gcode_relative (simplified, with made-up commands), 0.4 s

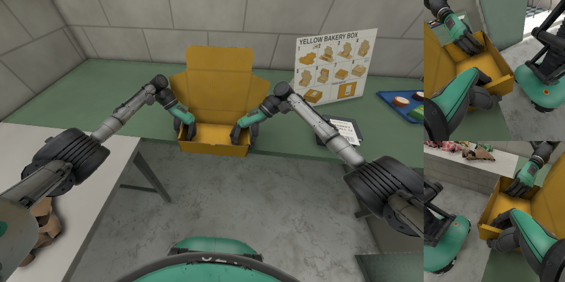R 477 -90 35, -44 1 -90, 9 100 -3, 32, tips 16 29 125, 24 74 128, 2 80 129, -14 81 123, -31 89 110. L 499 145 23, -38 8 -92, 9 99 5, 3, tips 18 -36 125, 20 -54 125, 5 -54 125, -12 -53 120, -28 -52 109. Base. Head 4 46. Camera 122 5 505, 61 5 -79, 7 -100 -1

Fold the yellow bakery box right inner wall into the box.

T1 G91 G1 X0.0 Y0.0 Z0.0 A0.0 B0.0 C0.0 S3.2
T1 M100 (thumb) 1.3 11.1 -4.0
T1 M100 (index) -4.1 -12.5 -1.6
T1 M100 (middle) 0.2 -7.5 0.1
T1 M100 (ring) -1.0 -16.3 -1.3
T2 G91 G1 X0.0 Y0.0 Z0.0 A0.0 B0.0 C0.0 S0.0
M100 (base) -0.1 -0.2 0.0
